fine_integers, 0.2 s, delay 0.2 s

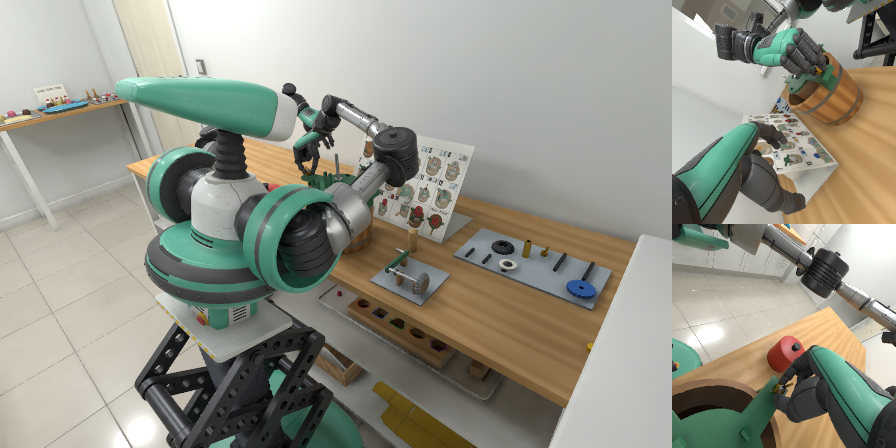R 447 173 214, 0 0 -100, -38 92 0, 4, tips 15 34 124, 15 63 125, 7 44 66, -9 41 58, -21 40 53. L 628 284 223, 23 -29 -93, 27 94 -23, 76, tips 16 -1 124, 24 -93 126, 6 -92 125, -10 -40 66, -21 -39 60. Base. Camera -267 -662 669, 60 61 -52, 68 -73 -9
44690,17298,21421,-6156,30779,-3,382,1531,3428,12382,1521,6257,12544,675,4364,6570,-938,4052,5795,-2104,3979,5270,62761,28395,22314,3435,28218,-3833,7632,1554,-115,12449,2377,-9252,12561,623,-9241,12538,-1003,-4015,6583,-2118,-3881,5995,0,0,0

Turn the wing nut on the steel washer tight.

44663,17226,21453,-5484,30909,63,0,1630,4209,12171,1634,5367,12282,679,4464,6319,-1057,4188,5635,-2104,4056,5140,62760,28372,22323,3436,28219,-3828,7613,1551,-141,12452,2381,-9253,12563,623,-9272,12540,-1008,-4025,6598,-2089,-3873,5987,0,6,4
